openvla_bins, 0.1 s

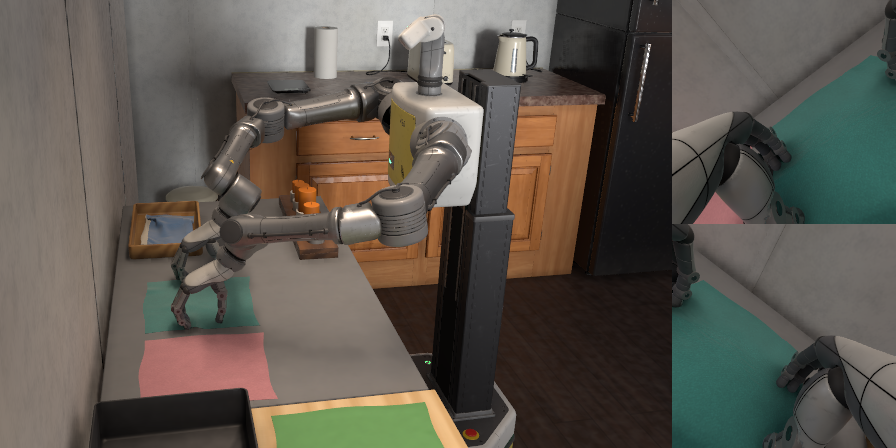R -333 132 1875, -4 93 37, -98 5 -21, 56, tips 12 12 134, 25 82 136, 7 86 135, -11 82 132. L -296 206 1695, -4 93 37, 98 -5 22, 54, tips 12 -13 134, 25 -84 136, 6 -83 135, -11 -82 131. Base. Camera 853, 3 -93 -38

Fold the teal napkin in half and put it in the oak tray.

128 128 128 128 128 128 51 130 141 124 127 121 126 128 124 127 128 128 128 128 128 128 128 128 128 93 128 127 128 128 128 128 128 128 128 128 128 128 128 128 128
